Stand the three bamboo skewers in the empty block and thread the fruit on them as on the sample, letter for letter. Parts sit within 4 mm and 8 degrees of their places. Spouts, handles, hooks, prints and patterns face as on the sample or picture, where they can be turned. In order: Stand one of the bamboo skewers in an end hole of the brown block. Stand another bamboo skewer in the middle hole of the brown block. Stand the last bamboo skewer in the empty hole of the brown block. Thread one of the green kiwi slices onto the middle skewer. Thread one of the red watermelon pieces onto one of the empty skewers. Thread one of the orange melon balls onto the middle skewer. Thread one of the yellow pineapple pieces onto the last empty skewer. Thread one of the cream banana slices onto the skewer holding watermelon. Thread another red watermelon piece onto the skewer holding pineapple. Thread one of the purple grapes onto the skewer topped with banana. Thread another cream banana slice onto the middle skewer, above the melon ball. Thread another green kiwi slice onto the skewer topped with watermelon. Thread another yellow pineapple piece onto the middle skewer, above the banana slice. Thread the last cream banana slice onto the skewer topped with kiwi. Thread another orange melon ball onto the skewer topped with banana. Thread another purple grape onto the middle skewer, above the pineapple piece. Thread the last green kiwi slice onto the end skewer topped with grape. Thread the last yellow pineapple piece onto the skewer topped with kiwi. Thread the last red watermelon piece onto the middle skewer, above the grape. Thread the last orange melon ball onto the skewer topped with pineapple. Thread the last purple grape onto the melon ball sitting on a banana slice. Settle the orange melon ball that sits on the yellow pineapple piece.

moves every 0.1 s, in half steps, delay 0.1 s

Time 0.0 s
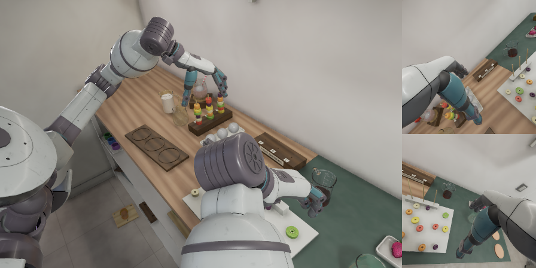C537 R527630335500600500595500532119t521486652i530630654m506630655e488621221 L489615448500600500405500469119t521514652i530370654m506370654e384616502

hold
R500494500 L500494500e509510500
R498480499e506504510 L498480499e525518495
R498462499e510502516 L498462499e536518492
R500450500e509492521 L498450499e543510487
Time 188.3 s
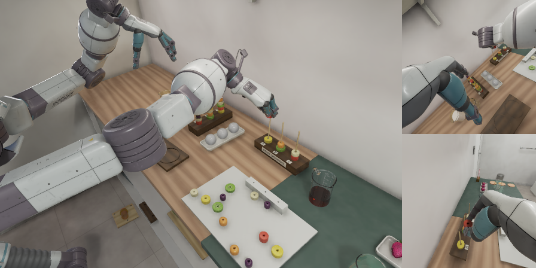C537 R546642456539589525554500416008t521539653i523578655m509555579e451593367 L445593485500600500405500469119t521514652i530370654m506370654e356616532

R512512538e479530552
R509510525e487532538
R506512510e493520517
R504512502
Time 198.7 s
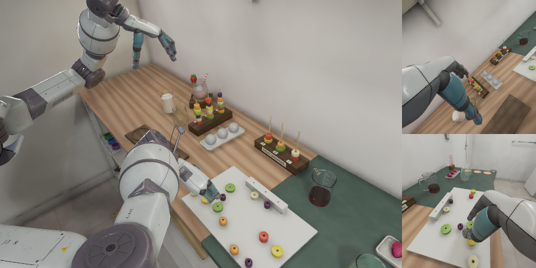C537 R489675395539588525555500416015t521533654i523583655m509554593e457602295 L445593486500600500405500469119t521514652i530370654m506370654e356616533

R536526512
R533530510
R520530506500500500500
R508530502
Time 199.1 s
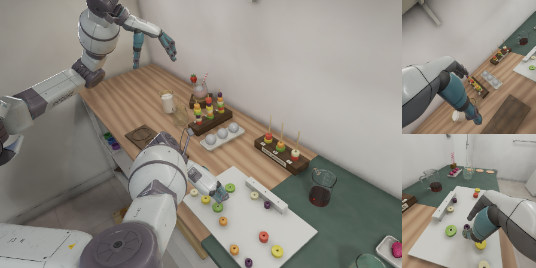C537 R495680397539589525555500416015t521533654i523583655m509554593e457605297 L445593486500600500405500469119t521514652i530370654m506370654e356616533

R502526501
R500520500
R500510500
hold
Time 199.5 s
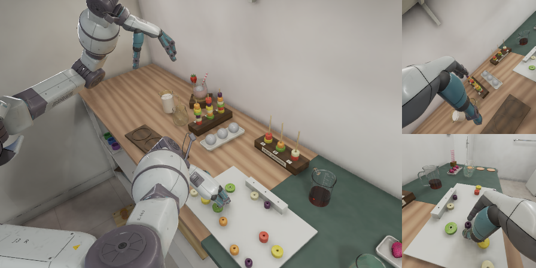C537 R496685397539589525555500416015t521533654i523583655m509554593e458608298 L445593486500600500405500469119t521514652i530370654m506370654e356616533

hold
Rt500502500i500497500
Rt500506500i501494500
Ri501493500
Rt500506500i501493500
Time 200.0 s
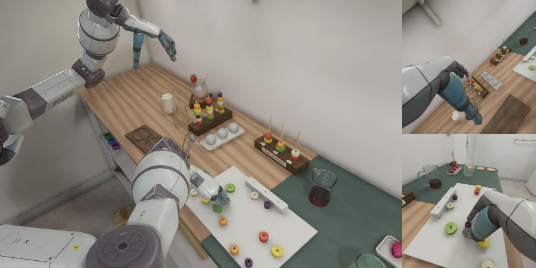C537 R496685397539589525555500416009t521536654i523579655m509554593e458608298 L445593486500600500405500469119t521514652i530370654m506370654e356616533

Rt500506500i501493500
Rt501509497i501491497m500500499
Rt502518494i503483493m500500496
Rt503526490i504475489
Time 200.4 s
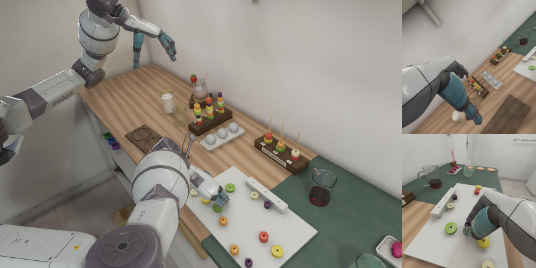C537 R496685397539589525555500416005t521539654i524575655m509554593e458608298 L445593486500600500405500469119t521514652i530370654m506370654e356616533

Rm500500496
Rt504525491m500500496
Rm500500496
Rm500500496
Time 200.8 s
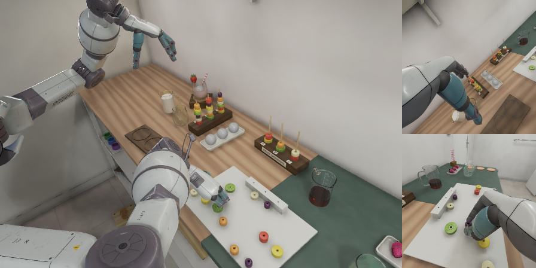C537 R496685397539589525555500416003t519541653i524574655m509554587e458608298 L445593486500600500405500469119t522514652i530370654m506370654e356616533

R500498500
R504482502t506524492m500500496
R509462505
R530446516m500500496
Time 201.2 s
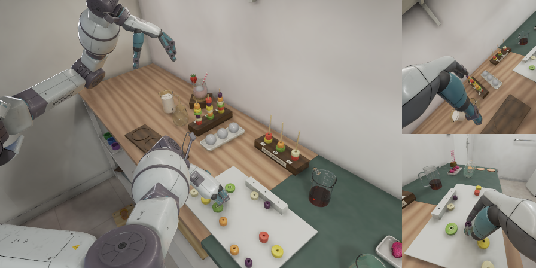C537 R496683397539589525555500416003t520541653i524574655m509554583e458607298 L445593486500600500405500469119t521514652i530370654m506370654e356616533

R556440527
R575442537m500501498e504466531
R586446543
R588452544
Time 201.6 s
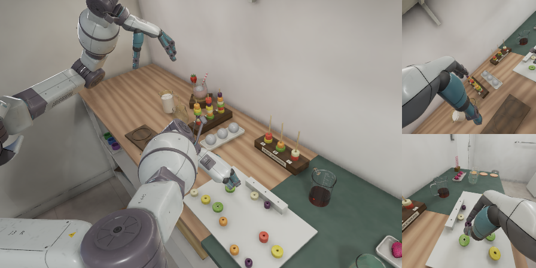C537 R508671403539589525555500416003t520541653i524574655m509555580e458602302 L445592486500600500405500469119t522514652i530370654m506370654e356616533

R589452545500500500500
R589452545
R588452544
R588454544
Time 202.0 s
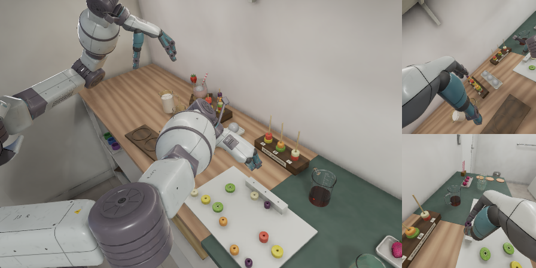C537 R526661412538589525554500416003t520541653i524574655m509555579e459598312 L445593486500600500405500469119t522514652i530370654m506370654e356616533

R589452545
R589452545
R588452544
R586454543
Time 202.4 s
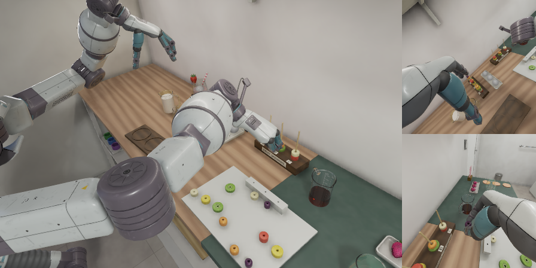C537 R545652421538589524554500416003t520541653i524574655m509555579e459595326 L445593486500600500405500469119t521514652i530370654m506370654e356616533

R582456541
R566464534
R546476524t506525491m500501499
R523488512
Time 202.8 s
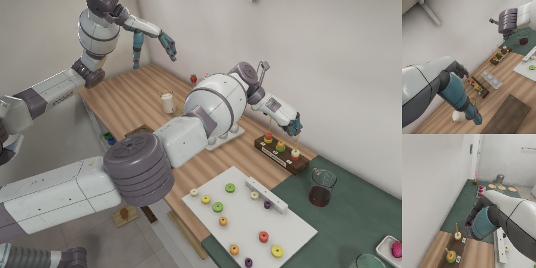C537 R560644429537589525555500416003t520541653i524574655m509555579e457594343 L445593486500600500405500469119t522514652i530370654m506370654e356616533

R508496502
hold
hold
R517504511
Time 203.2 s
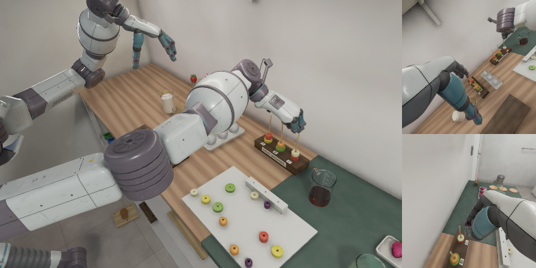C537 R562643430538589525554500416004t521541653i524574655m509556578e457594347 L445593485500600500405500469119t522514652i530370654m506370654e356616533

R532508521501500498500
R533510524
R523512517
R511512506
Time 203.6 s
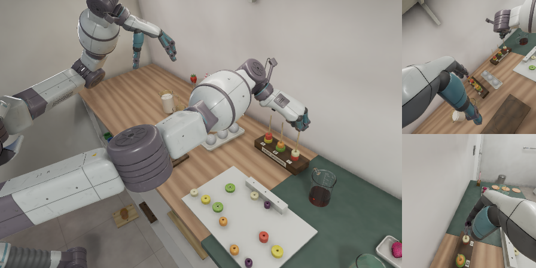C537 R567644433539589525555500416004t521541653i524574655m509556578e455596354 L445593486500600500405500469119t521514652i530370654m506370654e356616533

R502512501
R501512498
R501514498
R500516500
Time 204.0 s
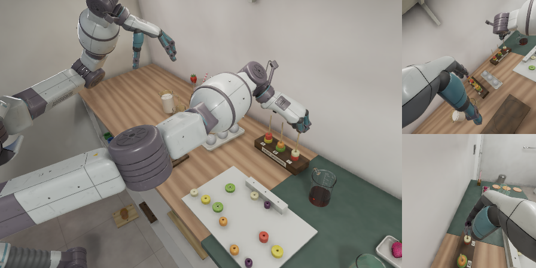C537 R568647434539589525554500416004t521541653i524574655m509556578e455598357 L445592485500600500405500469119t522514652i530370654m506370654e356616533

R500514500
hold
hold
R502512501
R502516501
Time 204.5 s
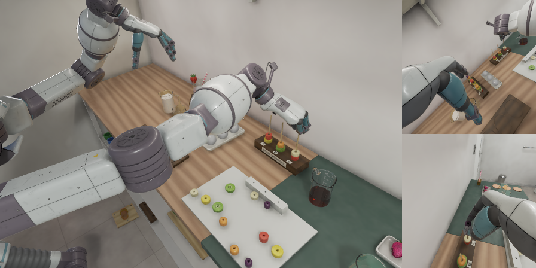C537 R567647434540588525554500416004t522541653i524575655m509556578e455599356 L444592486500600500405500469119t522514652i530370654m506370654e356616533

R502516501
R502516501
hold
hold
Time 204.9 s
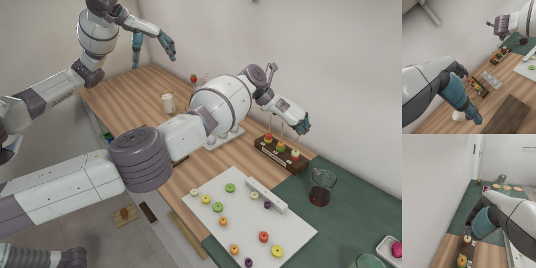C537 R568648433540588525554500416004t522541653i524575655m509556578e455599356 L444592486500600500405500469119t521514652i530370654m506370654e356616533

R501514503
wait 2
R502514501
R500514500
R500516500
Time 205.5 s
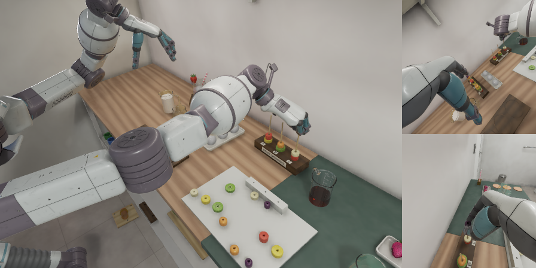C537 R568648434540588525554500416004t523541653i524575655m509556578e455599356 L444592486500600500405500469119t521514652i530370654m506370654e356616533

hold
R501514503
hold
hold
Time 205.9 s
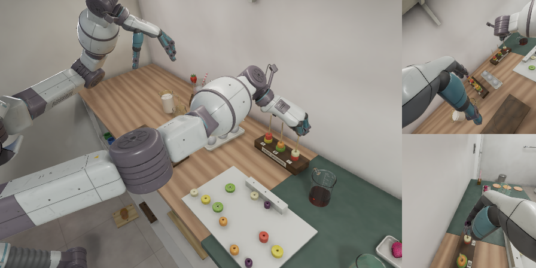C537 R567649433540588525554500416004t523541653i524575655m509556578e455599356 L444592486500600500405500469119t521514652i530370654m506370654e356616533

R502506501t502513496i502487496
R502502501t501500500i500499500
R502498501t500499500i500501500
R500496500
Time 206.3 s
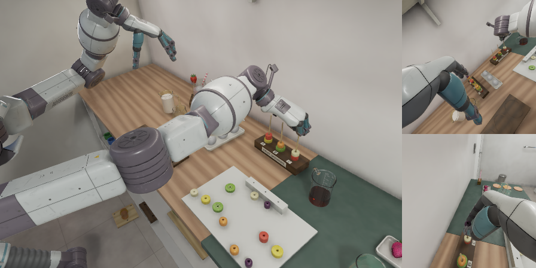C537 R568649433539588525554500416006t523539653i524576655m509556578e455599356 L445593486500600500405500469119t521514652i530370654m506370654e356616533

R500496500t500500499i500501500
R500494500
R496480503t500496500i499504500
R495468504i499504499
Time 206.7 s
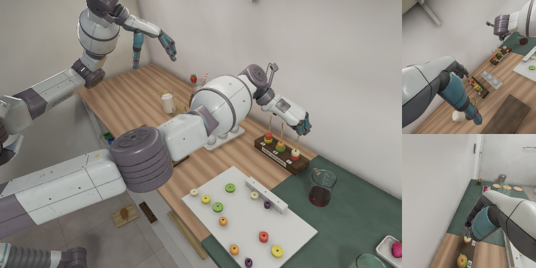C537 R568648434539589525554500416008t523538653i524577655m509556578e455599356 L445593486500600500405500469119t522514652i530370654m506370654e356616533

R495472504m500500502
Ri500502500m500499507
Rt499499500m500498509
Rm500497507
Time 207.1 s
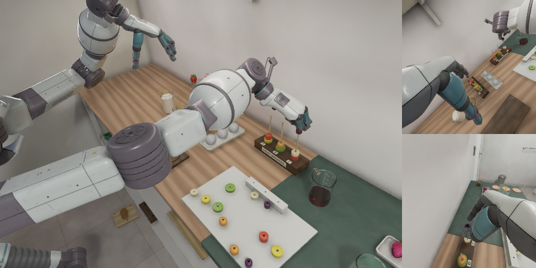C537 R567644434539588525554500416013t523535653i523582654m509555583e455597357 L444592486500600500405500469119t521514652i530370654m506370654e356616533

Rm500499505
Rm500499504
R501500498t499503500i500497500m499501505
R503500499t499504500i500495500
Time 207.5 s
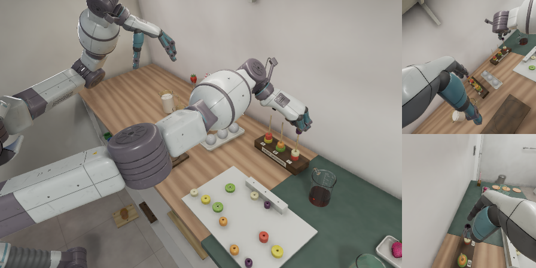C537 R567644434539589525554500416013t522534653i523582655m509553590e455597357 L445593486500600500405500469119t521514652i530370654m506370654e356616533

Rt500504500
R502500501t500504500i500495500
Rt500503500i501495500
Rt500503500i501495500
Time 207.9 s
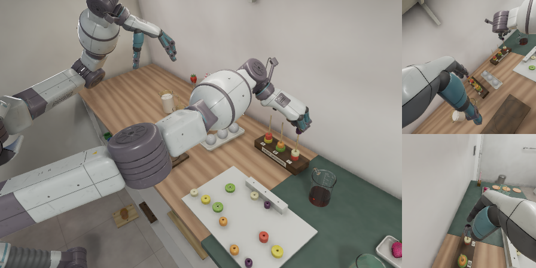C537 R568644434539589525554500416005t521539653i524576655m508554593e454597357 L445593486500600500405500469119t522514652i530370654m506370654e356616533

Rt500503500i501495500
Rt500504500i500497500
R501502498t500504500
R501506498t500501500i500498500
